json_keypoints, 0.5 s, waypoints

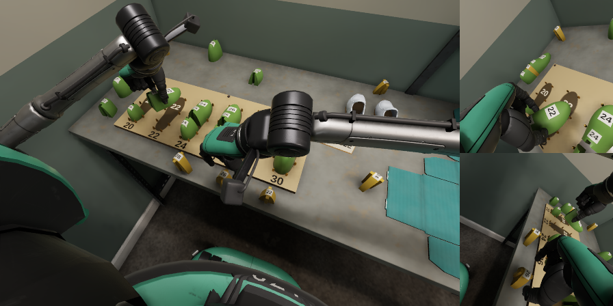R 305 125 76, 0 0 -100, 23 97 0, 31, tips 15 15 124, 15 79 125, 6 44 74, -10 40 66, -21 39 60. L 438 352 109, 1 0 -100, -45 -89 -1, 19, tips 15 -23 124, 15 -68 125, 7 -45 63, -10 -42 56, -22 -41 51. Base. Head 20 51. Camera 124 27 467, 48 22 -85, 34 -94 -4
{"right": {"points": [305.4, 125.8, 196.5, 299.3, 100.5, 76.5, 311.2, 150.5, 76.4], "thumb": [15.4, 14.9, 124.1], "index": [15.3, 79.0, 125.2], "middle": [6.0, 43.6, 74.4], "ring": [-10.0, 40.0, 66.2], "little": [-21.5, 39.0, 59.5]}, "left": {"points": [436.4, 351.7, 228.5, 429.5, 334.4, 108.4, 446.8, 369.1, 108.7], "thumb": [15.1, -22.7, 124.2], "index": [15.0, -68.3, 125.1], "middle": [6.5, -44.7, 63.1], "ring": [-10.3, -42.1, 56.2], "little": [-21.8, -41.3, 50.9]}, "base": [0.0, 0.0, 0.000], "head": [0.351, 0.893]}

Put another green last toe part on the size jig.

{"right": {"points": [305.2, 125.6, 196.7, 299.2, 100.1, 76.8, 311.2, 150.4, 76.6], "thumb": [15.4, 14.7, 124.0], "index": [15.5, 79.3, 124.9], "middle": [5.9, 43.6, 74.5], "ring": [-10.0, 40.0, 66.3], "little": [-21.2, 39.0, 59.6]}, "left": {"points": [476.5, 368.0, 205.4, 476.4, 356.5, 85.4, 479.0, 379.6, 85.4], "thumb": [17.2, -45.0, 118.1], "index": [18.3, -46.3, 118.2], "middle": [6.5, -44.7, 63.0], "ring": [-10.5, -42.3, 55.9], "little": [-21.4, -41.3, 50.8]}, "head": [0.351, 0.891]}
